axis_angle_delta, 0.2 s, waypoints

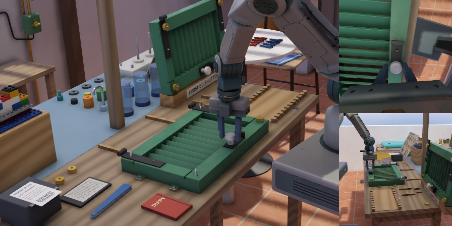R 386 117 860, 0 0 -100, -94 -33 0, 39. Base. Camera -575 1304 1608, 65 -64 -40, -72 -69 -6

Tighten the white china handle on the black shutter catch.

position: 0.0 0.0 0.0; rotation: 0.00 0.00 1.00 31.5
base: 0.0 0.0 0.0
